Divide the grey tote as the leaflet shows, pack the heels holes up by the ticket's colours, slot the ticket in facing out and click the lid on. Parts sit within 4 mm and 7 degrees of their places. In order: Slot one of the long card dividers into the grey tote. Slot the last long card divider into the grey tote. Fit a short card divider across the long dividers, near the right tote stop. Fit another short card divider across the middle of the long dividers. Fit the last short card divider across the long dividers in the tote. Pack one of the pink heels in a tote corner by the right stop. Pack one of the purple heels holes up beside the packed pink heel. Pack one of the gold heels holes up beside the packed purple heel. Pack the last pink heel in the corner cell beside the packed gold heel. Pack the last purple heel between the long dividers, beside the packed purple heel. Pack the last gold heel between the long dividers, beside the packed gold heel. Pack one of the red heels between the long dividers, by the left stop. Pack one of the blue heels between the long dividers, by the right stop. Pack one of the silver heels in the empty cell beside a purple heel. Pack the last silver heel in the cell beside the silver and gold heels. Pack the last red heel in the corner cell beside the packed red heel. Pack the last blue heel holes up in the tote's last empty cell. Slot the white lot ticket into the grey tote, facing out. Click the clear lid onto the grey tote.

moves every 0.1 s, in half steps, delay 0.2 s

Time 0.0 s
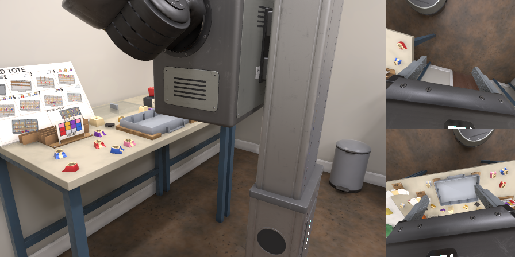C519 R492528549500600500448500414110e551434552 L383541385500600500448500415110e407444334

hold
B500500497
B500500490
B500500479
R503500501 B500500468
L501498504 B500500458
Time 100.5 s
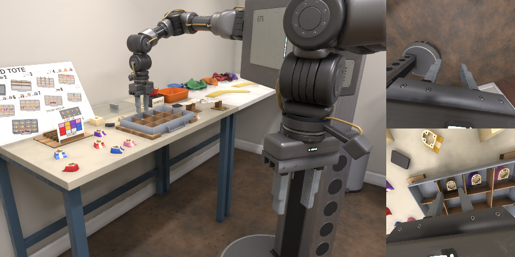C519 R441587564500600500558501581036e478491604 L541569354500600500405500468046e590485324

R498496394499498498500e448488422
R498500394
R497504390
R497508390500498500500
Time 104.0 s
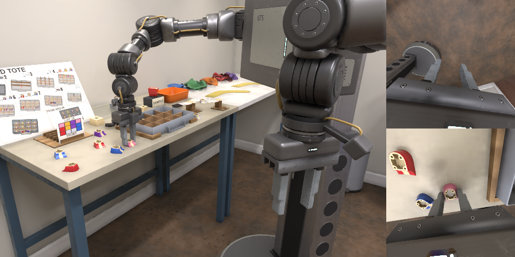C519 R438601504500600500555500583031e455500553 L541569354500600500405500468046e590484324

R491438553
R490452576500502500500e515460569
R487464592
R483470602500502500500
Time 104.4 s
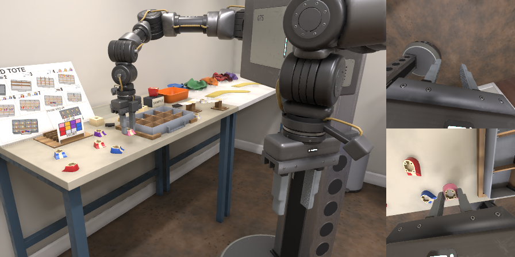C519 R437590509500600500555500583031e456494560 L541569354500600500405500468046e590484324

R483474606502502499500
R484478610
R484486603500502500500
R485494599500504500500
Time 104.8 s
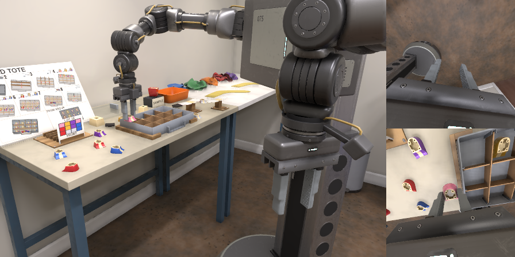C519 R435584529500600500556500583031e461488577 L541569354500600500405500468046e590485324

R487508579e525500547
R493520550
R494520523
hold
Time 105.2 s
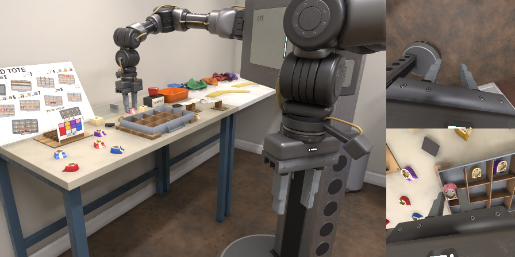C519 R432583550500600500558500581031e468488591 L541568354500600500405500468046e590484324

hold
R502500499
hold
hold
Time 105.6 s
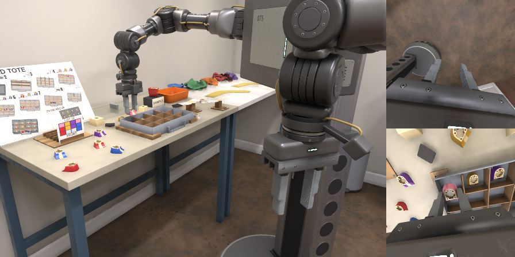C519 R431585551500600500558500581031e468489591 L541569354500600500405500468046e590484324

hold
R500518500
R500538500
R500558500
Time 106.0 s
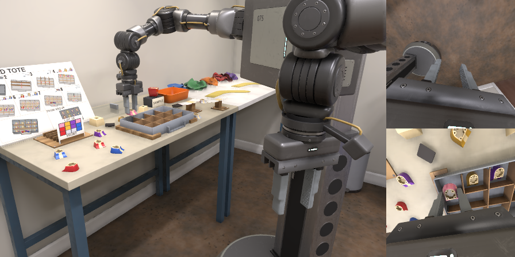C519 R431585551500600500558500581031e468489591 L541569354500600500405500468046e590484324

R500566500
R500560500
R500544500
R500522500
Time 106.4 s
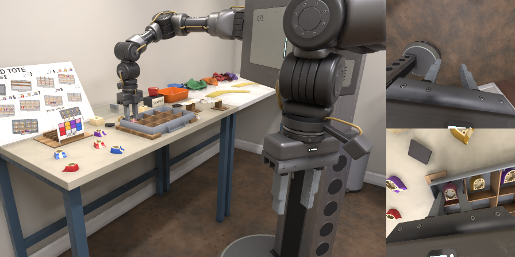C519 R431598551500600500558500581031e467496589 L541569354500600500405500468046e590484324

R500508500
hold
hold
R500502500500500500510
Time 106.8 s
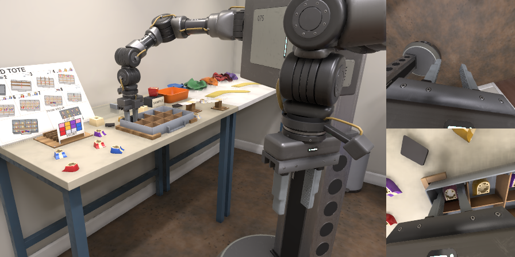C519 R431601551500600500558500581031e466498588 L541569354500600500405500468046e590484324

R500502500500500500505
hold
hold
hold
R500498500
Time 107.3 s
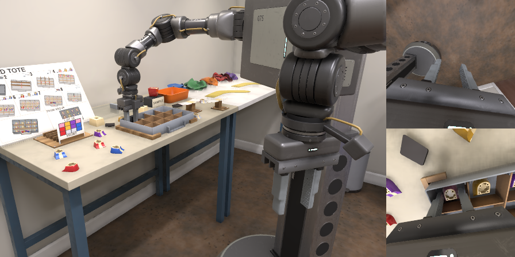C519 R431601551500600500558500582036e466498588 L541569354500600500405500468046e590484324

R500494500
R500480500
R500462500
R500440500e506464513
R499428498e505454511
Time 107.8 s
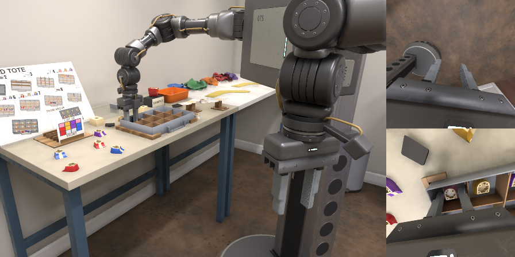C519 R431600551500600500558500581036e467497588 L541569354500600500405500468046e590484324

R481430485500498500500
R461446468500496500500
R438468450500492500500
R427486441500490500500
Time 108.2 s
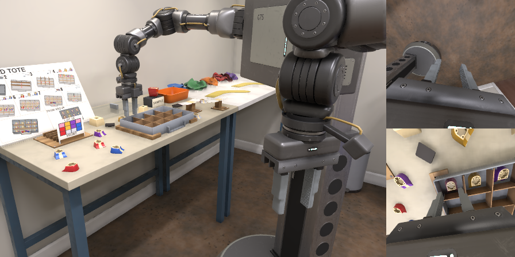C519 R429585550500600500557500582036e466489587 L541568354500600500405500468046e590484324

R419500435500488500500
R418510433500488500500
R425520440500490500500
R436528449501492502500
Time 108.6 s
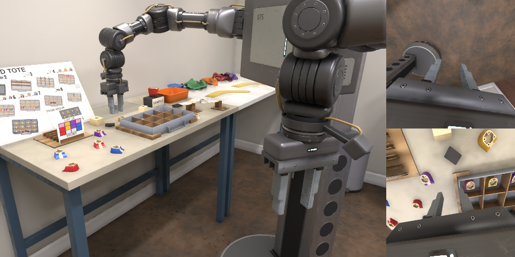C519 R416583540500600500552500585036e460488574 L541569354500600500405500468046e590484324

R458532467501494502500
R478532484
R491520497
hold
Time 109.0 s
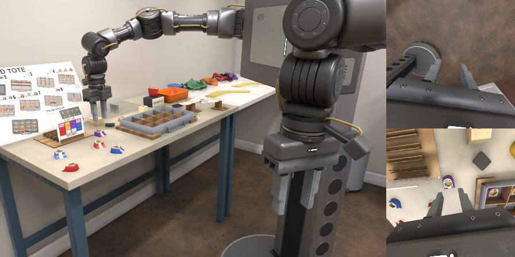C519 R403588529500600500547500588036e455495552 L540569354500600500405500468046e590484324

hold
hold
hold
R501512502500500500510
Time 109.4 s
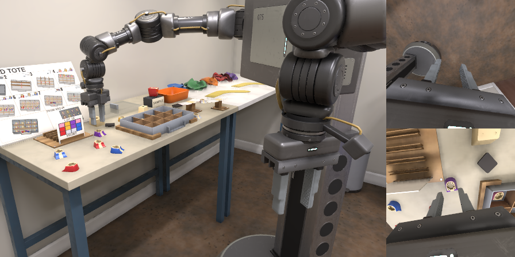C519 R402590529500600500547500588036e454496551 L541569354500600500405500468046e590484324

R499526504
R499544504
R499550503
R500544500
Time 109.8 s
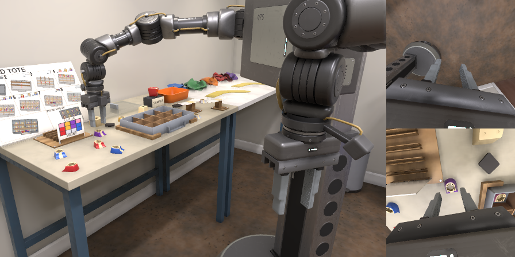C519 R402593529500600500547500588046e454498551 L541569354500600500405500468046e590484324

R500530500
R500516500
hold
R500500500
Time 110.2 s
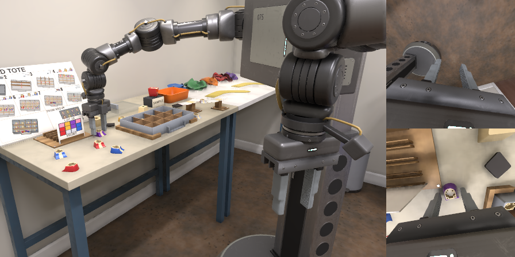C519 R402602529500600500547500588046e455505548 L541569354500600500405500468046e590484324

hold
hold
R500500500500500500480
hold
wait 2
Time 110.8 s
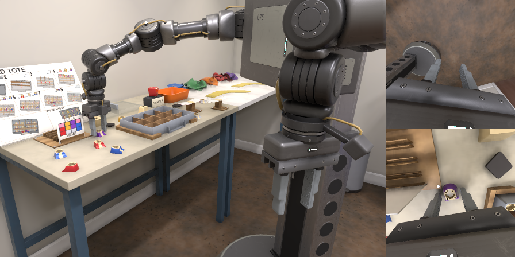C519 R402602529500600500547500588046e455505548 L541569354500600500405500468046e590484324

hold
hold
R500488500500500500494
R500470500
R503446503
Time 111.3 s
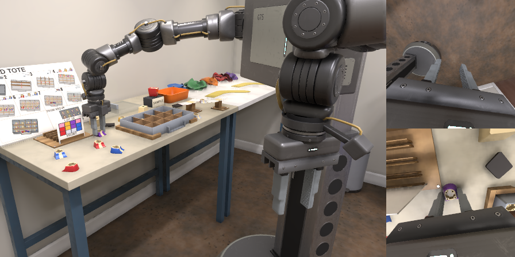C519 R402602529500600500547500588031e455505548 L541569354500600500405500468046e590484324

R511430507
R524424516500502500500e503436558
R542430529e513436576
R560444544499504498500
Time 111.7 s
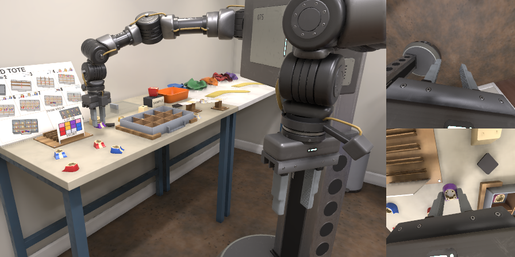C519 R404589531499600500547500588031e455495555 L541569354500600500405500468046e590484324

R573458553499506498500
R581472559499506498500
R588482561499506498500
R590490562
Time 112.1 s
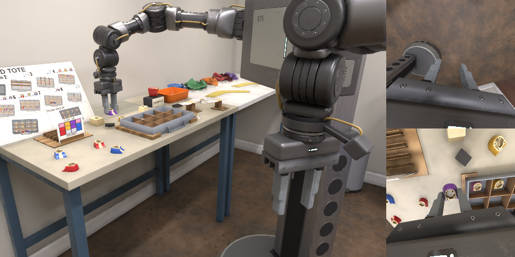C519 R415580538499600500550500587031e459487570 L541569354500600500405500468046e590485324

R593496563501506497500
R594500565502506499500e555498590
R596502566500506500500
R594504565499506498500
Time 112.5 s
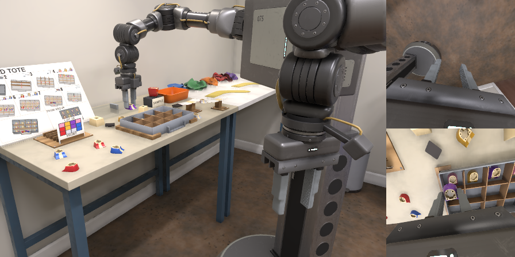C519 R436578552500600501553500585031e471486595 L541569354500600500405500468046e590485324

R594506565499506498500
R588512561499506498500
R583518558
R566524544502504499500
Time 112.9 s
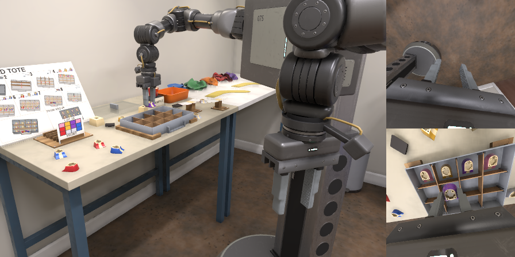C519 R455580565500600500557501582031e486489612 L541569354500600500405500468046e590484324

R542526529
R521522512
R506512505
hold
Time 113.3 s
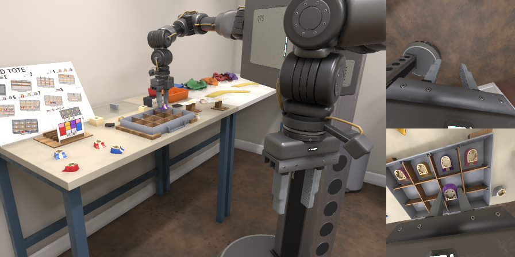C519 R465584571500600501558500581031e494493618 L541569354500600500405500468046e590484324

hold
hold
R499518498
R499538498
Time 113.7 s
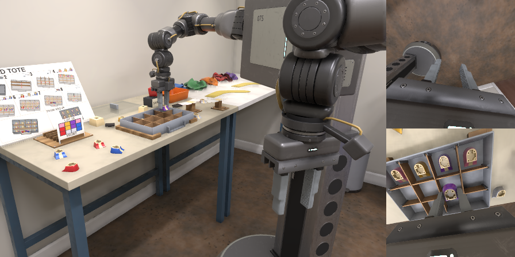C519 R465585571500600501558500581031e494493618 L541569354500600500405500468046e590484324

R500558500e484512488
R500564500e486516488
R500558500498500501500e491522492
R502546499
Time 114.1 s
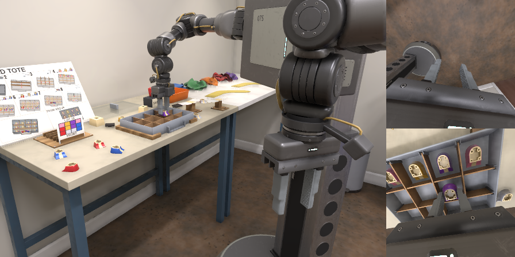C519 R465593571500600501558499581031e492495617 L541569354500600500405500468046e590484324

R500524500
hold
hold
hold
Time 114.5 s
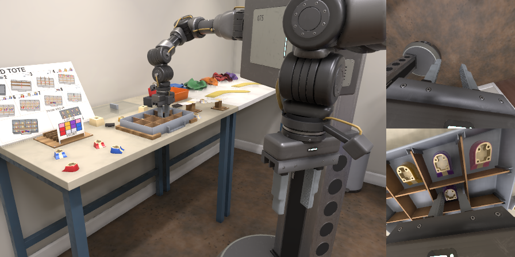C519 R465601571500600500558500581031e490498615 L541569354500600500405500468046e590484324

R500500500500500500510
R500500500500500500505
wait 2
R500498500
hold
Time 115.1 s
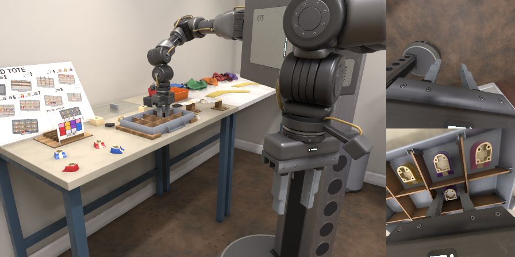C519 R465601571500600500558500581036e490498615 L541569354500600500405500468046e590484324

R500486500
R500466500
R500444500
R498426501500498500500
